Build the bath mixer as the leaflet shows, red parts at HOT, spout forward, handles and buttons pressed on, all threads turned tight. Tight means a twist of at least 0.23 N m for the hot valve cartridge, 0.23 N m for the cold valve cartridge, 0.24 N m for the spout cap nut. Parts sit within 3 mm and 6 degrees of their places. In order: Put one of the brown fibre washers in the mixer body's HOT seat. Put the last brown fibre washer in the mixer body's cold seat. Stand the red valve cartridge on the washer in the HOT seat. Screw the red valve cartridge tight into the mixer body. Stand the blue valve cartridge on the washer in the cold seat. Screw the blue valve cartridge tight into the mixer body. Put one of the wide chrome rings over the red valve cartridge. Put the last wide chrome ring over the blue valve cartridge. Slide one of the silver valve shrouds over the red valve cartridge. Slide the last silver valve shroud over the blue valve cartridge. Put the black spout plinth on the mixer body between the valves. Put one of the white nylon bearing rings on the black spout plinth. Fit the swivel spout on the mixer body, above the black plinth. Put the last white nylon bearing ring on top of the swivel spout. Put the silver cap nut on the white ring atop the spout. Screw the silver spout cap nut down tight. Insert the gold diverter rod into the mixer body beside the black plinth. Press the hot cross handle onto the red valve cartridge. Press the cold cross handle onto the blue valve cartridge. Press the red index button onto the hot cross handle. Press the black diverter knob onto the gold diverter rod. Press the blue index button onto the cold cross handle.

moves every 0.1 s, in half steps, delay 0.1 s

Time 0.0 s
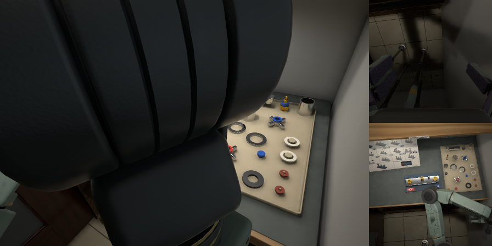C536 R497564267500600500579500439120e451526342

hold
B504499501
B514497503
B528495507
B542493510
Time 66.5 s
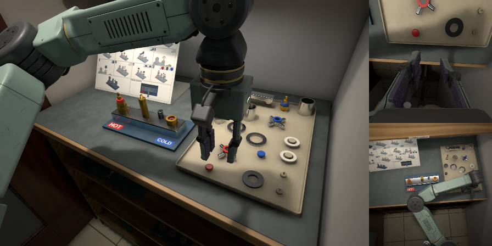C536 R512568322500600500588500453035e426523345

B508501498
B521503495
B536504491
B549505488
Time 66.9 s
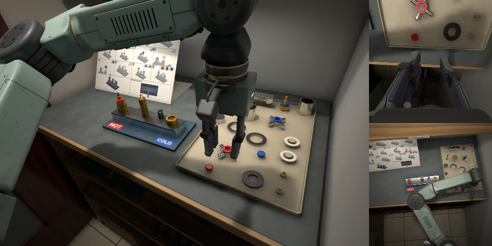C536 R517567327500600500588500452035e432523352

B557506485
B559507485
B558507485
B552506487
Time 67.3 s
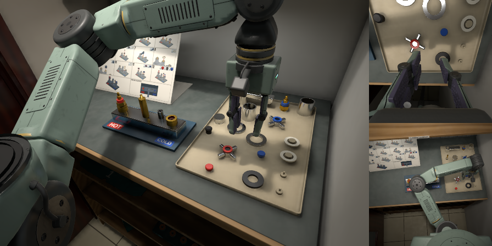C536 R533568345500600500586500448035e449523373

B542505489
B529503492
B515502496
hold
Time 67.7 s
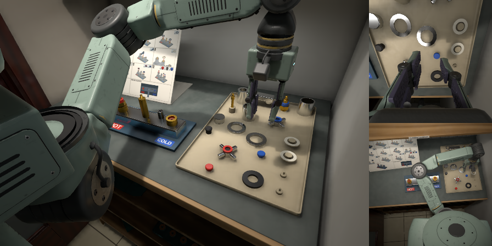C536 R543568354500600500584500446035e459523383

hold
hold
hold
hold
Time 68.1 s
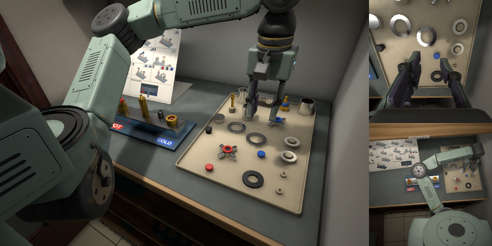C536 R542568353500600500584500446035e458523383

hold
R505492506503500498500
R512484513506500495500
R520488525510500493500
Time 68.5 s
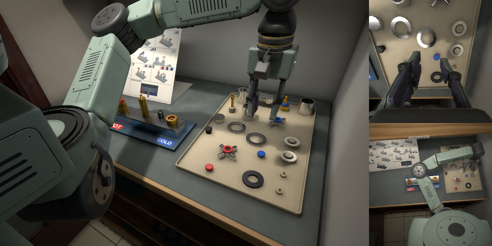C536 R543566354502600502584500446035e459522383

R530498538513500493500
R539512551516500491500
R548522559517500490500e519524509
R550536563518500487500e522544516
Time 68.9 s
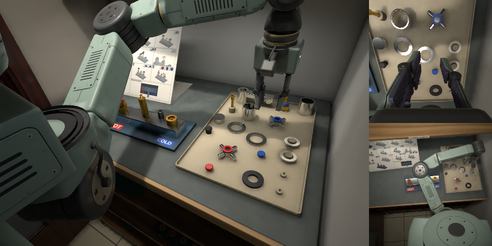C536 R551568364508599513584500446035e461524383

R552546566519500486500e521542515
R556538568521500488500e517524507
R559524571521500488500e520510500
R559512571519500486500
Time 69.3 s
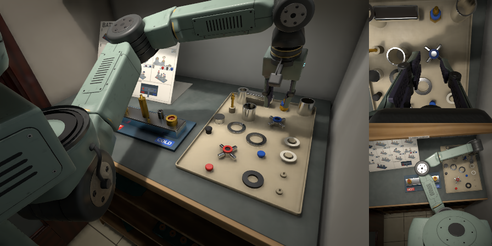C536 R563575379516595526584501446035e466530385

R556504571519500486500
R546498561516500488500
R537494548513500491500
R527494535510500493500
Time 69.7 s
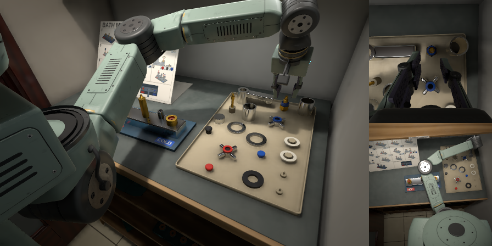C536 R573575392523590536584500446035e470530384

R519496523508500494500
R511498512
hold
hold
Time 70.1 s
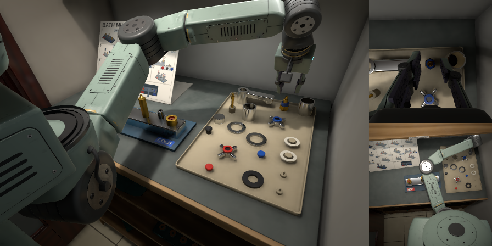C536 R576575395525588540584500446035e471530384

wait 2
R499508498
R497518500
R497530500500498500500
R498538501
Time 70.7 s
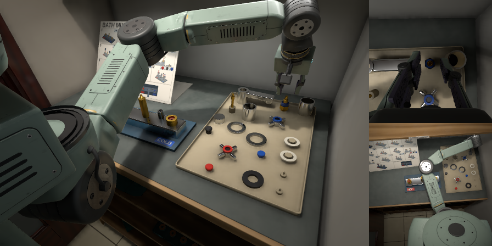C536 R575577395525588540585500447035e471532385

R500546500
R499548498
R499542498
R500530500
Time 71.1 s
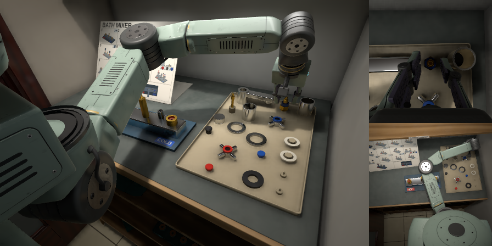C536 R575587395525588540585500447035e471536386

R500518500
R500508500
hold
hold
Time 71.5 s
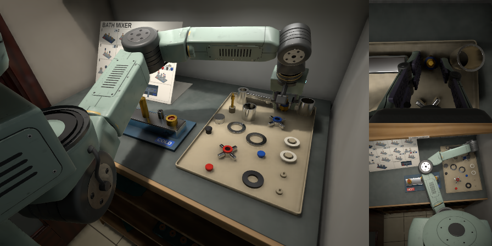C536 R575590395525588540585500447035e471537386

R500500500500500500482
hold
hold
hold
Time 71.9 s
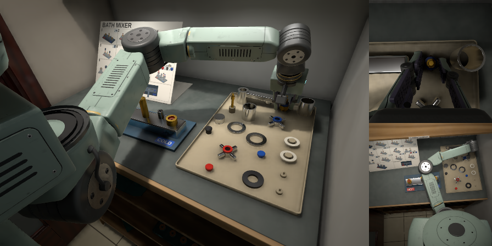C536 R575590395525588540585500447026e471537386

hold
hold
hold
hold
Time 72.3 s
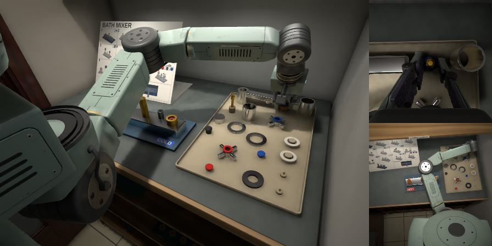C536 R575590395525588540585500447025e471537386

hold
hold
R500486500
R500470500
R499452498
